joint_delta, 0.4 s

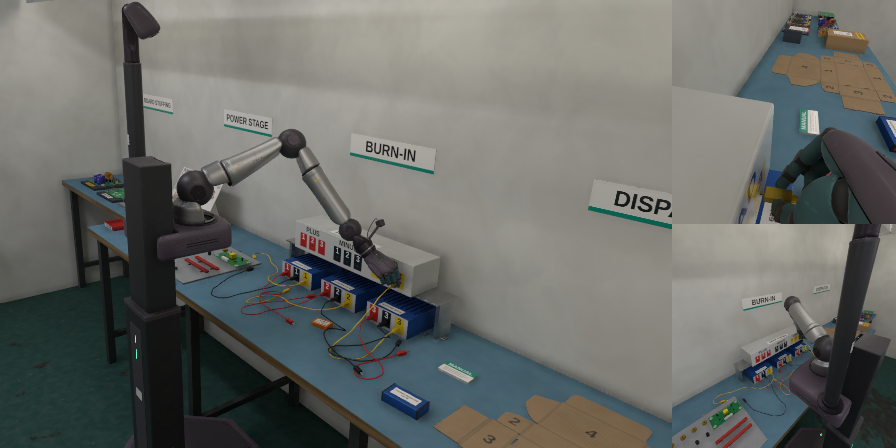R joints 18 66 -30 84 20 -5 65, 562 -438 177, 50 -6 -86, -12 -99 0, 1, tips 11 37 123, 15 61 126, 7 45 63, -10 43 56, -22 42 51. Torso joints 856. Base. Camera -727 -1516 887, 65 70 -29, 74 -67 5

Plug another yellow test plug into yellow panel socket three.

R614466624544394399469506t501496500i500503499m500500500r500500500l500500500 B500500500
